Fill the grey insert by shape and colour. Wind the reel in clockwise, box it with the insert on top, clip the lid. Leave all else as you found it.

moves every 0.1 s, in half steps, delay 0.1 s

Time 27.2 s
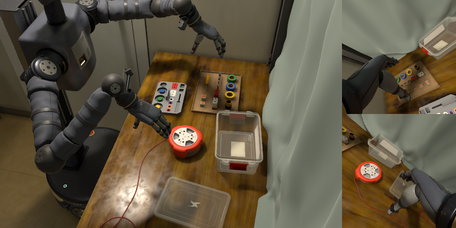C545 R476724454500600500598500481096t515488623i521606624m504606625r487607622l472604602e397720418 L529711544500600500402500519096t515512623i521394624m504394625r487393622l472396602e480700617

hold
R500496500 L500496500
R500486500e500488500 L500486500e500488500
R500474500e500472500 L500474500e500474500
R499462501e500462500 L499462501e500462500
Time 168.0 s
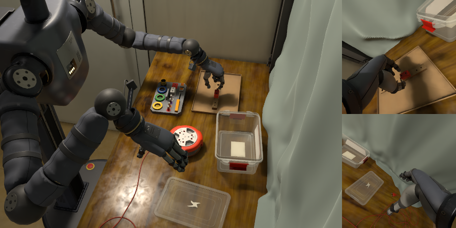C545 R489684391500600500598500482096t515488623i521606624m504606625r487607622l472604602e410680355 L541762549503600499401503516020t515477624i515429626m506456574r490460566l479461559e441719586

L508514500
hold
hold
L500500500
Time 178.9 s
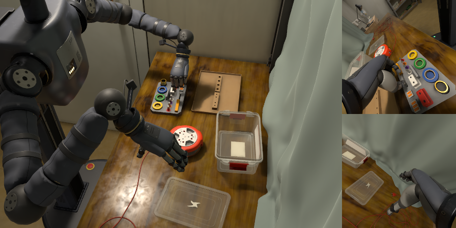C545 R489684392500600500598500482096t515488623i521606624m504606625r487607622l472604602e410680355 L497761549499600495530505595014t515474624i515433626m506457574r490460567l479461560e437701606

L501500484500536500500
L502500486501536501500
L502500486501536501500
L502498486500536500500
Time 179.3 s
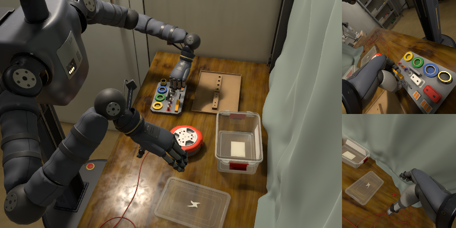C545 R489684392500600500598500482096t515488623i521606624m504606625r487607622l472604602e410680355 L497761546497600496555505583014t515474624i515433626m506457574r490460567l479461560e445703600

L501498487500536500500
L501500487500536500500
L502500486500536500500
L501500484501536499500
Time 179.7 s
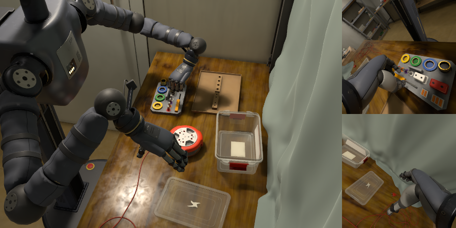C545 R489684392500600500598500482096t515488623i521606624m504606625r487607622l472604602e410680355 L497761543496600496576505565014t515474624i515433626m506457574r490460567l479461560e451705594

L501500484500536500500
L502500486500536500500e533488479
L501500487500536500500e535480483
L501498487500536500500e533482481
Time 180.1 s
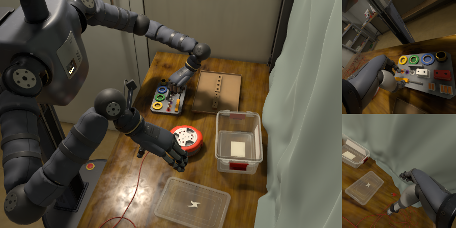C545 R489684391500600500598500482096t515488623i521606624m504606625r487607622l472604602e410680355 L497761540496600497591505541014t515474624i515433626m506457574r490460567l479461560e458704589

L501498484500536500500e533482481
L502500486500536500500e533480481
L501502487500536500500e530482479
L501502487500534500500e530480479
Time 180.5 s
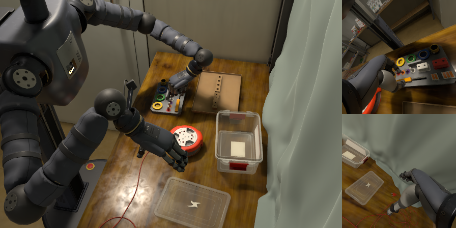C545 R489684391500600500598500482096t515488623i521606624m504606625r487607622l472604602e410680355 L498761537495600499599505515014t515474624i515433626m506457574r490460567l479461560e465700585

L501504487500532500500e527480479
L501508490500526500500e523484480
L500514492500520500500e518490484
L500518494500512500500e511496488
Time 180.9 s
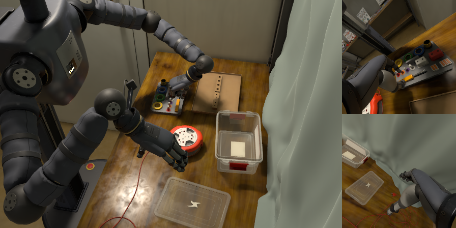C545 R489684391500600500598500482096t515488623i521606624m504606625r487607622l472604602e410679355 L498763534495600500600505492014t515474624i515433626m506457574r490460567l479461560e471696581

L500512497500506500500
L500504500
hold
hold
L499516499
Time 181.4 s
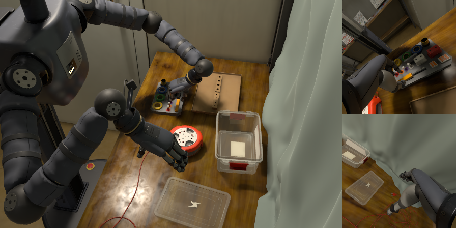C545 R489684392500600500598500482096t515488623i521606624m504606625r487607622l472604602e410680355 L498765534495600500599505488014t515474624i515433626m506457574r490460567l479461560e472696579

L497534497
L499536499
L500530500
L499516501
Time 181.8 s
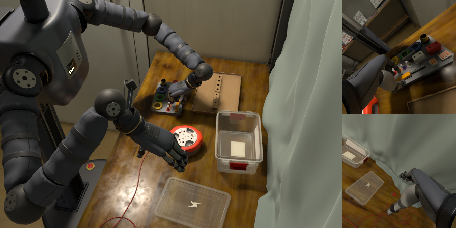C545 R489684391500600500598500482096t515488623i521606624m504606625r487607622l472604602e410680355 L498770534495600500599505488014t515474624i515433626m506457574r490460567l479461560e472698577

L499504501
L500500500
hold
Lt500495500i500505500
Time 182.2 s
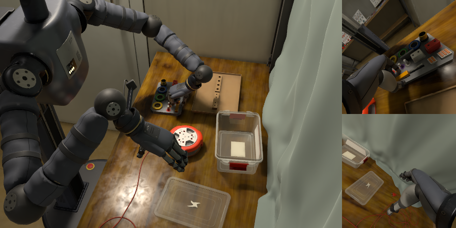C545 R489684392500600500598500482096t515488623i521606624m504606625r487607622l472604602e410680355 L498772534495600500599505488014t515474624i515433626m506457574r490460567l479461560e471699576

Li501506500
Lt500495500i501506500
Lt500501500i501507500
Li500506500
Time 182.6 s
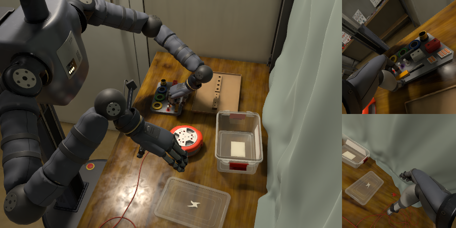C545 R489684391500600500598500482096t515488623i521606624m504606625r487607622l472604602e410680355 L498772534495600500599505488009t515471625i516438626m506457574r490460567l479461560e472699576

Li500507500
Lt500498499i500504499
Lt500491498i501508497m500500499r500500499l500500499
Lt501485496i502513494m500500497r500500497l500500497
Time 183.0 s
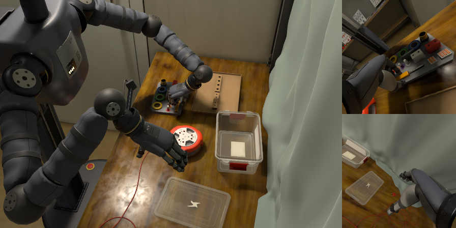C545 R489684392500600500598500482096t515488623i521606624m504606625r487607622l472604602e410680355 L497772534495600500599505488008t515472625i516443627m506457574r490460567l479461560e471699576

Lt502482495i503515493l501500497
Lt501484496i502513495m500500497r500500497
Li502514495m500500497r500500497l501499497
Lm500500497
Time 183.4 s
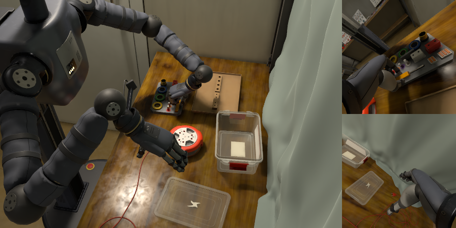C545 R489684391500600500598500482096t515488623i521606624m504606625r487607622l472604602e410680355 L498772534495600500599505488003t515469624i516445625m506457571r490460563l479461557e472699576

Lt502486496i503515494m500500497r500500497
Lm500500497r500500497l500500498
hold
Lm500500497r500499497l500500498
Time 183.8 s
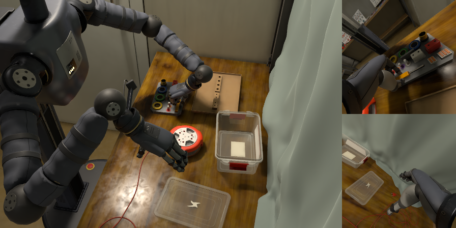C545 R489684391500600500598500482096t515488623i521606624m504606625r487607622l472604602e410680355 L498772534495600500599505488003t515469624i517445625m506456568r490460560l479460554e472699576

hold
L500502497500502500500m500500497l500499498
hold
L498502496m500499498r500499499l500499499
L500504497
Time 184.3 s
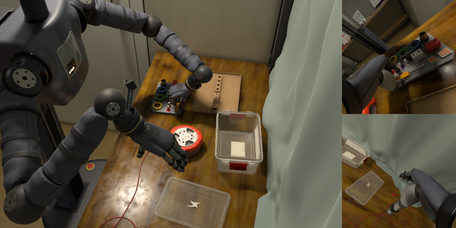C545 R489684392500600500598500482096t515488623i521606624m504606625r487607622l472604602e410680355 L498772533495600500599505487003t516469624i517445625m506456564r490459557l478459552e472699576

L501504499500502500500
Lr500498499
hold
hold
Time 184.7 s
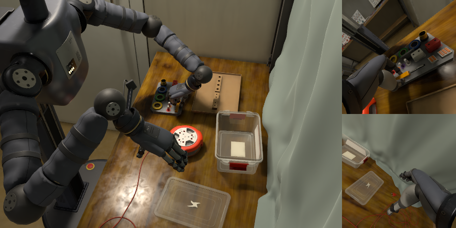C545 R489684392500600500598500482096t515488623i521606624m504606625r487607622l472604602e410680355 L498772533496600500599504487003t516468624i517444625m506455563r490458556l478459551e472699576

hold
hold
L499502499
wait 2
L497504500
hold
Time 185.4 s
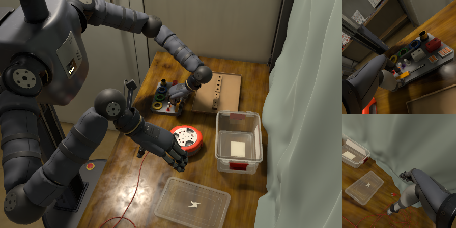C545 R489684392500600500598500482096t515488623i521606624m504606625r487607622l472604602e410680355 L497772533496600500599504487004t516468624i517445625m506455563r490457556l478459551e472699576

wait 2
L500502500t501493498i501507497
L500500500t500501500i500501500
Lt500502500i500499500
Lt500503500i500498500
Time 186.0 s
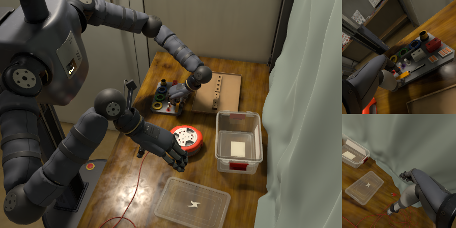C545 R489684391500600500598500482096t515488623i521606624m504606625r487607622l472604602e410680355 L497772533496600500599504487004t516469624i517444626m506455563r490457556l478459551e472699576

Lt500504500i500497499
L500498500t500506500i499491499m500500502r500501502l500501501
L500490500t499507500i498492500m500503504r500503503l501503503
L499478501t499504500m500502508r500502506l501502505
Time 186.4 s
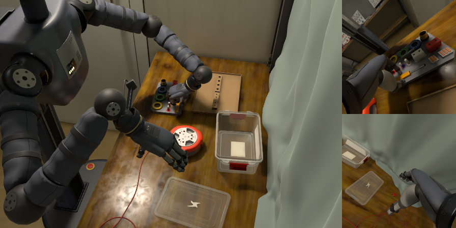C545 R489684391500600500598500482096t515488623i521606624m504606625r487607622l472604602e410680355 L497772533495600500599505487011t516473624i517440625m506455563r490457556l478459551e472699576

L499468501t499498500m500501507r500501504
L500464500m500498505l500500502
L500476500m500499504r500500502l500500502
hold
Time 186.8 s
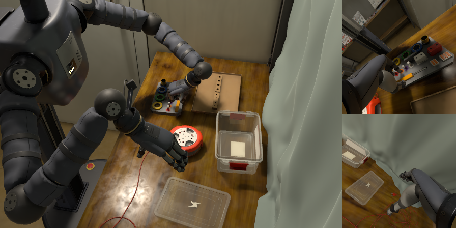C545 R489684392500600500598500482096t515488623i521606624m504606625r487607622l472604602e410680355 L497766533496600500599504486014t515475624i516434625m506457571r490459561l479461556e472697578

Lr500500502
Lr500500502l500500502
Li499499500
Lt515496501i499489501m499500505r500500502
Lt539476492i499462497m498490532r499501516l501502505
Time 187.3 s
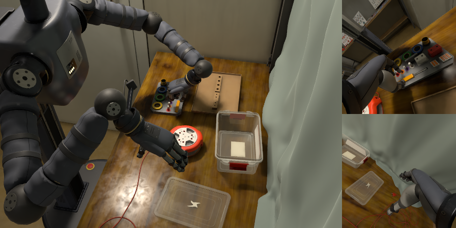C545 R489684392500600500598500482096t515488623i521606624m504606625r487607622l472604602e410680355 L497765533495600500599505487013t515474624i515433625m507457574r490459564l478461559e472696578

Lt550457477i504442485m496447551r496477548l497494528
Lt536443461i510440474m497403530r491426549l488458545
Lt503442455i509463478m500402495r493396514l478423524
Lt493463469i508484488l483425498
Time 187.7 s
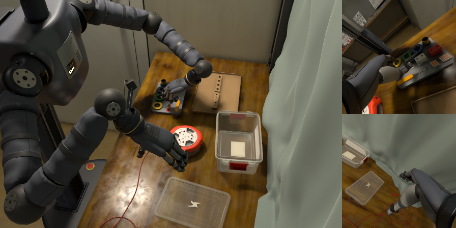C545 R489684392500600500598500482096t515488623i521606624m504606625r487607622l472604602e410680355 L497765533495600500599505487028t568435604i518376614m502408627r487437613l476454589e472696578

Lt489482486i504494494m502488492r501473486l496456483
Lt495498499i499507507m500507506r501498497l501490493
Lt495513510i491537524m499546520r501525514l501505504
Lt489528514i490570527m500588500r504571509l506540515
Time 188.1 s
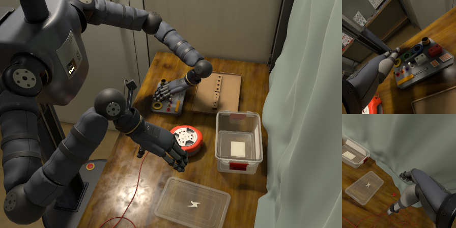C545 R489684392500600500598500482096t515488623i521606624m504606625r487607622l472604602e410680355 L497765533495600500599505487025t559398575i526361602m504355610r483363605l460381589e472696578

Lt478541509i495579515m502589467r506593474l514572495
Lt470544497i499553502m503557452r506568453l516569467
Li501525497m502518467r503527456l506539460
Lt485518494i500508498r501504482l505509473
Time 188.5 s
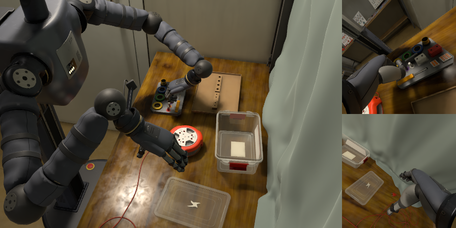C545 R489684392500600500598500482096t515488623i521606624m504606625r487607622l472604602e410680355 L497765533495600500599505487000t537437586i516442627m506453589r489456588l472452588e472696578

Lt493504496i500503499m500501494r500501493
R500500503t500504501i500496501m500496500r500496500l500497502 L501500499500498500500t497502498m500500496r500500496l501500496
R502508510503500500500t500511503i500494502m500497501 L503498494501492501500t498502500i501503499
R502516521508502500500t500502501i500498501m500497500l500498501 L504498487500484503500t499502500
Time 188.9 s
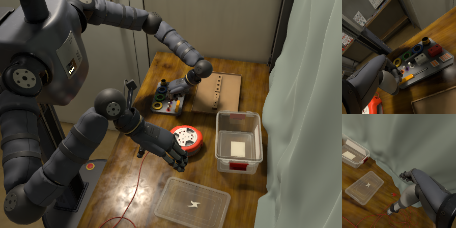C545 R489684392500600500598500482096t515489623i521605625m504606625r487606622l472604603e410680355 L497765533495600500599505487000t522454580i517450625m506457575r490460568l477462561e472696578

R506526532513502498500 L506496481499476504500
R508532539515502498500t500497499 L507496477500468506500
R508540548518504498500 L509494473500464506500
R510542555520504496500i500501500 L509494473500464506500e503502494
